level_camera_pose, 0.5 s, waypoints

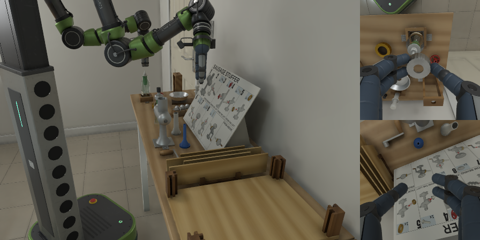R 73 266 1002, 0 100 0, 3 0 100, 37, tips 0 -28 145, 12 26 147, -12 26 147. L -194 333 1575, 0 100 -1, -12 1 99, 30, tips 0 23 145, 12 -24 147, -12 -25 146. Base. Camera 545, 0 40 92, 100 1 0
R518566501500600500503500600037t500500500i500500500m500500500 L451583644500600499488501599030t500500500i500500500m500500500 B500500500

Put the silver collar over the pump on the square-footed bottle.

R518567500500600500503500600038i500501500m500501500 L461583636500600499498501600015t500488497i500511497m500510497 B494500552
